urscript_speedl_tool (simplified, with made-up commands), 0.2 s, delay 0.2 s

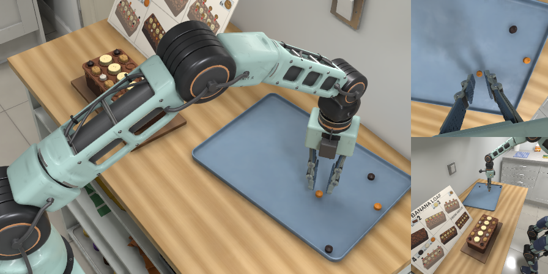R 250 1016 840, 0 100 0, 95 0 -30, 26. Base. Camera 1066, 0 72 69, 100 0 0

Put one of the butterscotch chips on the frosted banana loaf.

speedl(in_tool([-0.004, 0.001, 0.032, 0.00, 0.00, 0.00]), a=5)
rq_move(207)
set_base([0.000, 0.000, 0.00])
